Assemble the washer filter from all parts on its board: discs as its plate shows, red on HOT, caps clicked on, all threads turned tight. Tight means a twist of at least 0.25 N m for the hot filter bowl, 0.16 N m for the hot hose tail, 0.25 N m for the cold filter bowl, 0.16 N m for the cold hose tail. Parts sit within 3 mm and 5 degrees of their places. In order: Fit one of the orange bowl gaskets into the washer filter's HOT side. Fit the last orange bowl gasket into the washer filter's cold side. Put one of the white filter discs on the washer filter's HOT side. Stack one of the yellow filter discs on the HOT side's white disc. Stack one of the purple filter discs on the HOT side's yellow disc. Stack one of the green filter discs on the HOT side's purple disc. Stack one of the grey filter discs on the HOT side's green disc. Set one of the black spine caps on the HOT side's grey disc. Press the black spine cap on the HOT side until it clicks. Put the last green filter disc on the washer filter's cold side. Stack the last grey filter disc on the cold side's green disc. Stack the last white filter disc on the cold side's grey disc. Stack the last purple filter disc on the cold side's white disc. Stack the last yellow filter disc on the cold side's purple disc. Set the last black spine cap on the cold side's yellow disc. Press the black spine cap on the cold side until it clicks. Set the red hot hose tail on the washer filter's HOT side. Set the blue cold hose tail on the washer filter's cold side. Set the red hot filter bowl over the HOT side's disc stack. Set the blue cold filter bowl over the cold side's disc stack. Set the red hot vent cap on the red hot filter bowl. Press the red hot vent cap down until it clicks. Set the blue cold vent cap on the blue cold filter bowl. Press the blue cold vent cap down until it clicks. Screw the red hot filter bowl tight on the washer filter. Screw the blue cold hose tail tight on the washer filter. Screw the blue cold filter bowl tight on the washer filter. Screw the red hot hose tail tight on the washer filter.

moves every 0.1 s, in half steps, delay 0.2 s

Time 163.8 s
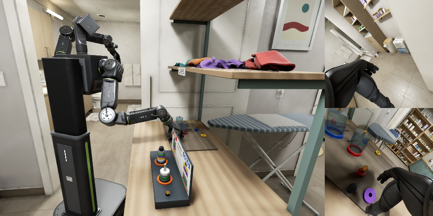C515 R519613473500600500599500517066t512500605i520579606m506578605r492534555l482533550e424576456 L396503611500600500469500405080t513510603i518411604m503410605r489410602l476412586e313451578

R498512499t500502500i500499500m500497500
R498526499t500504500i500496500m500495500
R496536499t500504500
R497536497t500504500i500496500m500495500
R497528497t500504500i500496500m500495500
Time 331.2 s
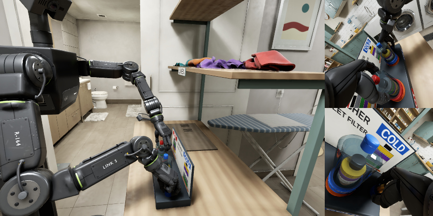C515 R504612364500600500597500478019t513524604i521556605m504556604r492533549l482533544e416580331 L498596413500600500442500581050t512492605i519429605m505430605r492465549l482466543e448514486

R497494501500532500500e464546684 L493498502499532502500t502476496i499515499
R494498500499530502500t503520493i498492497m501493497r500501499l500501499 L493498502499530502500
R489498501497522503500
R490496499497512501500 L493498502499512502500
R492496499t502517494i499489497m500490497r500501499
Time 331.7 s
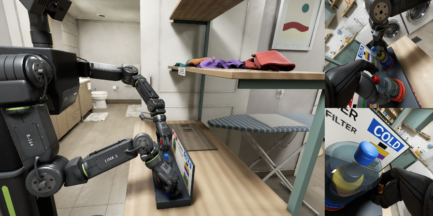C515 R505612365500600501591500459020t513524604i520557605m505557605r492535548l482535543e411586356 L498596413501600500459500591050t512492604i519429605m505430605r492465547l482465543e447521487

hold
hold
R496496501500496500500t500514495i498489497m500491497 L493498502500496500500t502479497i499514499m501512498r500499500
R496496501500490500500t500507498i499495499m500496499 L493498502500488500500t501490499i500506499m500506499
R496496501500466500500t500499500i500501500m500501500 L493498502502464501500t500501500i500499500m499500500r500501500e506474494
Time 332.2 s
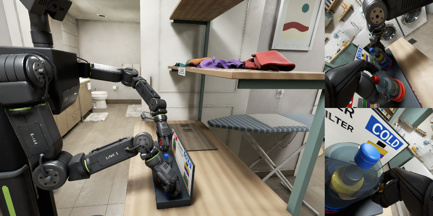C515 R505612364500600500590500456020t514525604i521558605m505557605r492536547l482535542e411586357 L498596413500600500463500593050t512492604i519429605m505430605r492465547l482465543e447522488

R496496501500442500500e502492416 L491498501501440503500m500499500r500501500e503474499
R496498501500418500500t500498500i500501500m500502500 L491500501501418504500t501502500i500499500m500499500e495508509
R497498501500398500500t500498500i500501500m500502500 L494500500499398502500t501502500i500499500m500499500
R497500503502382501500t500496500i500503500m500504500 L499500502498380499500t500504500i500497500m500498500
R499500504502372501500t499491501i499507500m500508500r500498502l501498502 L504498506499366497500t500508500i500491500m500494500r500500503l500500502e499560472
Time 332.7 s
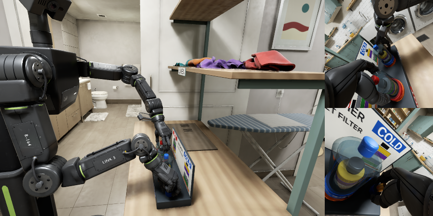C515 R504612364500600499599500486024t515523604i521561605m505560605r492536547l482535542e411584343 L497596413499600501436499577055t512493604i520426605m505425605r492465547l482465543e447521489

R497498501502368501500t498491501i499506500m500506500r500499505l500498505 L505496504499360496500i500491500m500495500r500501503l500501503e508548448
R499496497502366501500i499502500m500503500r500499504l500499504 L504496501499360496500i500494500r500501506l501502505e519524420
R499494497502366501500r500500506l500500502 L499496497501360498500t500501500i500501500m501500500l500501503e527492397
R501494498503366499500i500499500l500500503e595424446 L496498499501362498500i500504500m500501500e533452374
R501494498504376499500r500500504l500500502e598420460 L497496501503372499500m500502500r500500502l500500501e531422361
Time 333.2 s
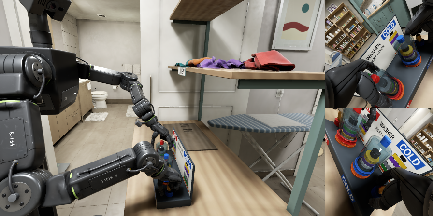C515 R504612365499600499575501567040t513514605i520567605m505567605r492534551l482533546e421573321 L498596414499600500400499499071t512501604i520416605m505419605r492466552l482467547e448528479

R501494498504412499500l500500502 L499494504503406497500m500501500r500500502l500500501e520428388
R499494496l501500502 Ll501501503
R496494499502480501500
Ll500500501
hold
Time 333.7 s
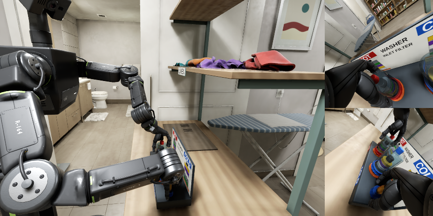C515 R505612364500600500519500598040t513513605i520566605m505566605r492534555l482533549e434563316 L498596413500600500422499437068t512501604i520420605m505420605r492466555l482467549e452517461

Rt500501500m500499500 Li500501500
Rt500507500i500494500m500493500e506494496 Lt500494500i500506500m500506500
Rt500512500i500488500m500488500 L497498501500498500500t500488500i500512500m500512500
R497498501t500512500i500488500m500488500e508488490 Lt500488500i500512500m500512500
Rt500503499i500498500m500498499e508486490 L497498503t500497500i500502500m500504500
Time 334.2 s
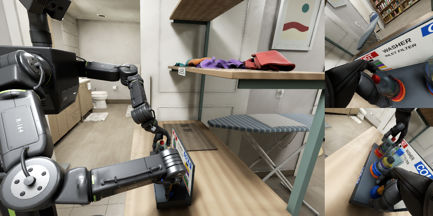C515 R505612364500600500517500599034t513516605i520563605m505563606r492534556l483533550e434562315 L498596413500600500423500436062t512498605i520424605m505423605r492466555l482467550e452517461

R498498499500520500500t501510497i499497499m500495498r500500498l500500499 L497498501500520500500t501496500i499502500e498510523
R498498499500550500500t502519493i499494497m500492495l500500498 L496500501500552500500t501486499i499506500m500505499r500500498l501500498e496520556
R497500501498586499500t502523492i499491497m499489496r500500497 L497498501500588500500t502477497i499511499m500509498
R497498503498614499500t501520493i499491497m499488495l500500498 L497498503498616499500m500510498r500500497
R497498503501630498500t501521493i498490498m499487496r500500498l501500498e434534502 L497498501498632499500t501476496i499516499m500514497l500500498e484496602
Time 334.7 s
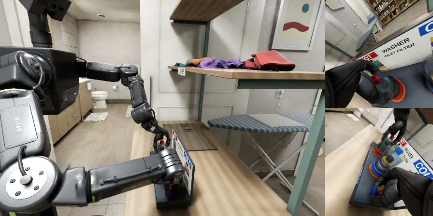C515 R505612364499600500531500595020t513524604i520556605m506558605r492534554l482533549e432562311 L498596413499600500415500447051t513491605i519427605m505428605r492466554l482467549e452519467

R497496503501638496500t501520493i498490497r500500498 L496498501498640499500r500500498
R497496501501642496500r500500498l500500498 L496500501498644499500r500500498l500500498e479496586
R498496499501644496500 L493500502498646499500r500500498l500499498e482492566
R499496497501626498500m500487495r499500498l500500498 L493498502498626499500
R497496497499596497500 L496498501497594497500r500500498l500499498
